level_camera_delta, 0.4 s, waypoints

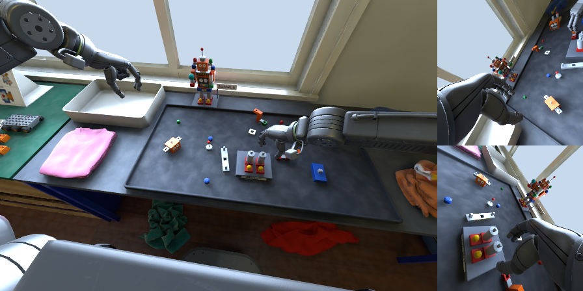R 166 428 316, 1 100 0, -56 0 83, 49, tips 12 9 104, 20 71 105, 6 70 105, -9 33 55, -18 32 49. L -254 270 410, 1 100 0, -61 1 -79, 36, tips 13 -15 105, 20 -63 106, 5 -64 105, -8 -34 56, -18 -33 50. Base. Camera 552, 0 79 61, 100 0 0

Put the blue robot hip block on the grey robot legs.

R633532482500439501501t500499500i500500500m500500500r501500500l500500500 L501500500500501501500t500500500r500500499l500501500 B499500501
